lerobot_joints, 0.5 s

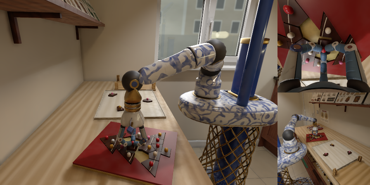R joints -68 69 -58 71 58 70 44, 509 365 40, -1 1 -100, 81 -59 -1, 10, tips 0 -13 132, 11 6 132, -12 6 132. Torso joints 581. Base. Camera 525 908 435, -6 -95 -32, -100 6 2
{"j1.pos": -67.9, "j2.pos": 68.9, "j3.pos": -58.4, "j4.pos": 71.1, "j5.pos": 58.4, "j6.pos": 70.2, "j7.pos": 44.5, "grip.pos": 7, "thumb_x.pos": 0.0, "thumb_y.pos": -12.9, "thumb_z.pos": 131.9, "index_x.pos": 11.2, "index_y.pos": 5.8, "index_z.pos": 132.5, "middle_x.pos": -11.6, "middle_y.pos": 6.5, "middle_z.pos": 132.0, "t1.pos": 581.2, "forward.pos": 0.0, "left.pos": 0.0, "turn_left.pos": 0.0}

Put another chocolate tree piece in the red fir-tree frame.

{"j1.pos": -67.6, "j2.pos": 70.0, "j3.pos": -57.4, "j4.pos": 71.0, "j5.pos": 58.9, "j6.pos": 68.8, "j7.pos": 44.4, "grip.pos": 0, "thumb_x.pos": 0.0, "thumb_y.pos": -11.3, "thumb_z.pos": 130.8, "index_x.pos": 7.5, "index_y.pos": 4.6, "index_z.pos": 130.3, "middle_x.pos": -8.7, "middle_y.pos": 4.7, "middle_z.pos": 130.1, "t1.pos": 581.2, "forward.pos": -0.1, "left.pos": -0.1, "turn_left.pos": 0.0}
